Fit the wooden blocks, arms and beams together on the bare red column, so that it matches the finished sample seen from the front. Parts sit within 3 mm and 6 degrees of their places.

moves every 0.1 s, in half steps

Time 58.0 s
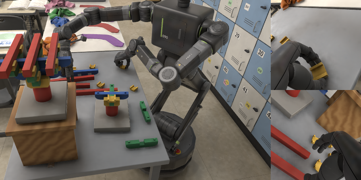C537 R425670501501600500523500403058t515511625i524583626m506583625r490540566l479539560e443622596 L491688565507598519593500462032t515478625i524431626m507432626r490460566l479461559e550652479

R426524442500536503500 Lt501488497i499506498m500506497r500500497l501500497
R438530450498532501500 Lt501485497
R458536465498522501500 Lt501485496i499507498m499507498r500500497
R475536479500514503500 L503494500i499507499r500500497l501500497
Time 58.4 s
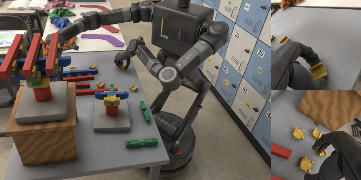C537 R412677491501600500501500400058t515511625i524583626m506583625r490540566l479539560e443625584 L491689565507598519593500462029t516476624i524432625m506432625r491460562l479461556e550652479

R490524490500506503500 L502480496t501486497
L501462489500498500500r500500497
L499450467500496500500r499500497l500500498e494462471
L498444447500492500500e501456457
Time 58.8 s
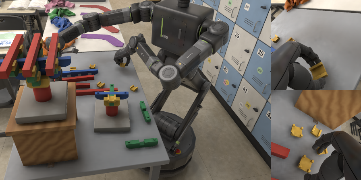C537 R410680490500600500500500400058t515511625i524583626m506583625r490540566l479539560e444626582 L491682561507598519593500464029t516477624i523432626m506433625r490460559l479461553e550649476

L495444421500490500500e514452442
R503498500 L493446404500488500500t500486497r500499498l500499499e522440430
L492450393500486500500e531436425
L492450390500486500500
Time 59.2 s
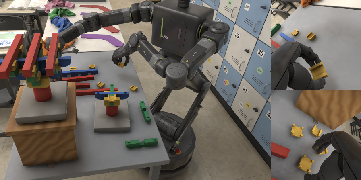C537 R410680490500600500500500400058t515511625i524583626m506583625r490540566l479539560e444626583 L489672543505598520596501472029t515477624i523432626m506432625r490460557l479460552e554638463

L492452390502486499500r500499499l500499499
L492452390500486500500
L492452390500484500500
L492452390500484500500t501486497r500498499l500499499
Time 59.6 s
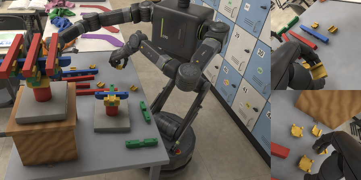C537 R410680490500600500500500400058t515511625i524583626m506583625r490540566l479539560e444626583 L487663521503598521598501482029t515477624i523432626m506432625r490459557l478459551e563632453

L492452390500486500500e544478466
L492452390499486498500e541482471
L492452387499486498500e538476474
L491452388500486500500e535472473
